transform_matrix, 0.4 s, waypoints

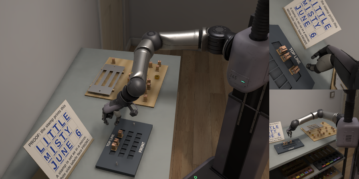R 581 -246 72, 0 -1 -100, 72 -70 1, 11, tips 13 23 104, 13 56 105, 5 37 60, -8 34 55. Base. Camera 1098 513 935, -51 -61 -61, -77 64 0
matrix: 0.696 0.718 0.001 0.581 0.718 -0.696 -0.014 -0.246 -0.009 0.011 -1.000 0.072; gripper: 0.011; thumb: 0.013 0.023 0.104; index: 0.013 0.056 0.105; middle: 0.005 0.037 0.060; ring: -0.008 0.034 0.055
base: 0.000 0.000 0.000

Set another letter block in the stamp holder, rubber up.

matrix: 0.364 0.932 0.000 0.480 0.932 -0.364 -0.006 -0.363 -0.006 0.003 -1.000 0.073; gripper: 0.012; thumb: 0.012 0.022 0.104; middle: 0.005 0.037 0.062
